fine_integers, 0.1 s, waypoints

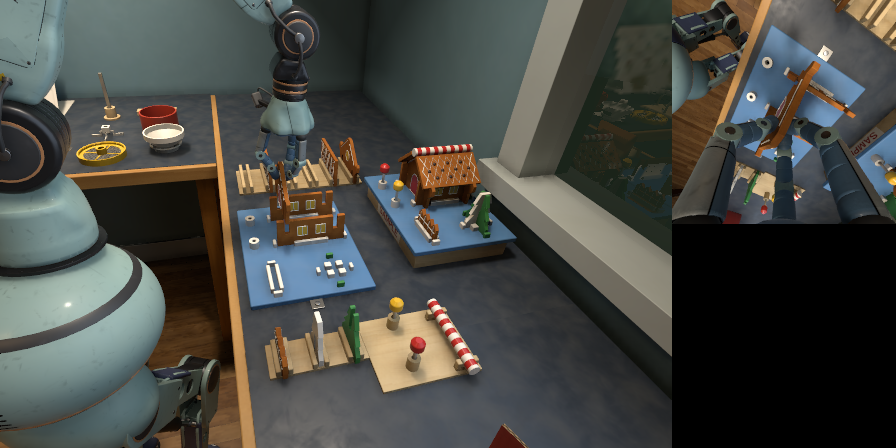R 183 -322 154, -3 8 -100, 38 -92 -8, 3, tips 0 -15 146, 5 4 146, -6 4 146. Base. Camera -493 -479 532, 81 6 -58, 11 -99 5
18262,-32234,15424,-30025,-5893,181,307,0,-1508,14641,539,385,14619,-572,385,14591,0,0,0

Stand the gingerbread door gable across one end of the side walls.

18193,-32142,14099,-29992,-6138,223,0,0,-195,14010,-1033,-573,13478,924,-480,13543,-22,-14,1
